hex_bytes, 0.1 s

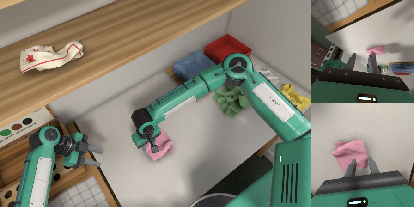R -87 867 395, 0 100 -1, -82 -1 -57, 38. L -263 757 299, 59 81 0, 0 0 100, 38. Base. Camera 938, -5 81 58, 100 7 0

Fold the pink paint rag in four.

80180181580E7FD800A76800800800800800800A6C800800800
